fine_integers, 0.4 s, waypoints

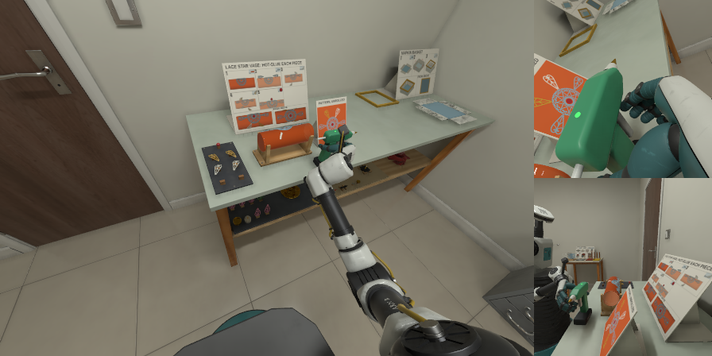R 594 -485 99, 91 -11 -40, -14 -99 -4, 77, tips 15 -1 124, 21 91 125, 4 91 125, -12 92 122, -27 93 108. Base. Camera 163 -34 506, 62 -27 -74, -34 -94 6
59384,-48467,9923,25862,-2140,16906,7744,1529,-109,12429,2092,9130,12546,406,9140,12513,-1223,9171,12151,-2745,9329,10767,0,0,0

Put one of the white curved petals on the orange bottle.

57065,-48101,11436,25987,-2097,16936,7483,1521,203,12426,2088,9151,12544,410,9161,12514,-1219,9191,12150,-2739,9348,10759,-7,0,-8
